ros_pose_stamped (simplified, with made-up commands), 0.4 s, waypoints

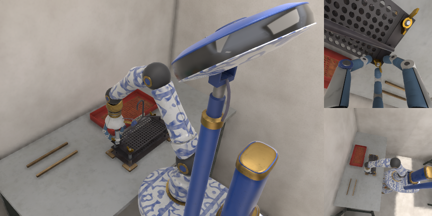R 487 -16 102, 0 0 -100, 1 100 0, 30, tips 0 -25 147, 19 11 146, -19 11 146. Base. Camera -316 699 1130, 48 -63 -61, -76 -64 7
pose: {position: {x: 0.4874, y: -0.0158, z: 0.1024}, orientation: {x: 0.006, y: 1.000, z: -0.002, w: 0.002}}
gripper: {position: 0.0301}
thumb: {thumb_x: 0.0000, thumb_y: -0.0245, thumb_z: 0.1466}
index: {index_x: 0.0193, index_y: 0.0111, index_z: 0.1461}
middle: {middle_x: -0.0195, middle_y: 0.0111, middle_z: 0.1464}
base: {forward: 0.0000, left: 0.0000, turn_left: 0.000}

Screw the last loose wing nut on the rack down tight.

pose: {position: {x: 0.4881, y: -0.0150, z: 0.1030}, orientation: {x: 0.043, y: 0.999, z: -0.002, w: 0.001}}
gripper: {position: 0.0000}
thumb: {thumb_x: 0.0000, thumb_y: -0.0158, thumb_z: 0.1432}
index: {index_x: 0.0076, index_y: 0.0040, index_z: 0.1415}
middle: {middle_x: -0.0075, middle_y: 0.0041, middle_z: 0.1424}
base: {forward: -0.0001, left: 0.0001, turn_left: 0.000}
